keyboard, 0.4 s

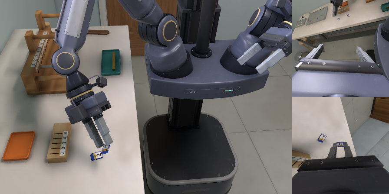R -106 562 462, 42 74 -53, 78 -59 -20, 23. L 293 429 628, -74 59 -33, -8 41 91, 110. Camera 1437, 1 66 75, 100 -1 0

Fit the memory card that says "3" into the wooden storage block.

R> a28 r10 w10 i6 e21 l15 x10
